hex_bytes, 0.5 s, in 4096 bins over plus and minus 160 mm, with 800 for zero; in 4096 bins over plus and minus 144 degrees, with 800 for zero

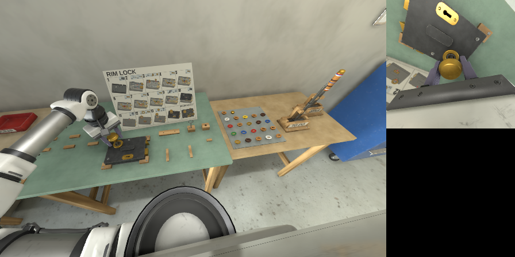R -355 476 337, -1 100 1, -58 0 -81, 45. Base. Head -10 50. Camera 548, 0 77 64, 100 0 0

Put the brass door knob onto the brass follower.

801801917800800800ADE800800800800800
